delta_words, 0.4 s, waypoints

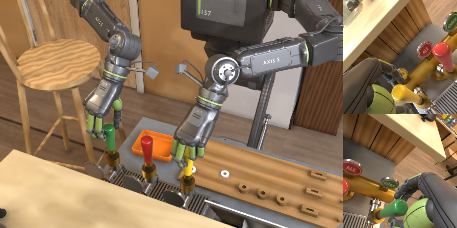R -175 736 802, 0 100 0, -62 0 -79, 35, tips 15 22 124, 23 71 125, 6 72 125, -10 40 65, -21 39 59. L 26 738 712, 0 100 1, 61 -1 79, 35, tips 15 -22 124, 24 -71 125, 6 -71 125, -10 -40 66, -21 -39 59. Base. Camera 985, -1 65 76, 100 2 0

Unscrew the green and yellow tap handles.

R right 1 near 1 cw 38 open 1t500500500i500500500m500500500r500500501l500500500 L up 1 cw 37 open 1t500501500i500500500m500500500r500500500l500500499 B500501500
